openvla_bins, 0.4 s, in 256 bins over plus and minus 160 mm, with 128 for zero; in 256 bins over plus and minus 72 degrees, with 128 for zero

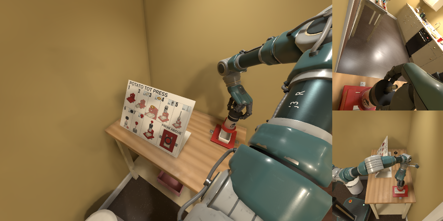R 342 8 564, 2 77 63, 51 54 -67, 55, tips 16 10 124, 24 80 126, 6 80 126, -10 42 56, -22 41 51. Base. Camera 562, 0 -77 -64

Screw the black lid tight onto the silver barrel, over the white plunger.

128 128 129 128 100 106 181 128 120 128 128 135 128 128 135 128 128 128 131 128 128 130 128 128 128
